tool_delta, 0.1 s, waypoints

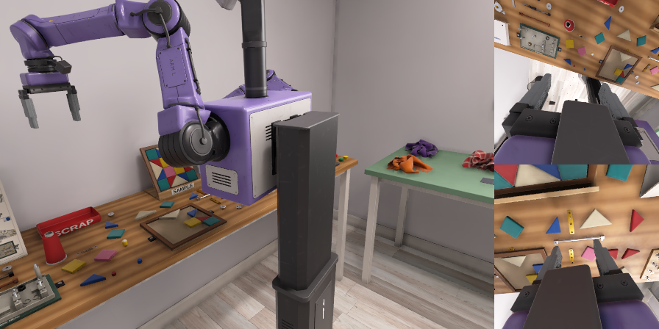R -216 453 1275, 0 100 0, 67 0 74, 63. L -518 127 797, 0 100 0, 61 0 79, 94. Base. Camera 577, -2 33 94, 100 5 0

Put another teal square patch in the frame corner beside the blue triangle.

R572568500500500533500 L500500500 B500500500
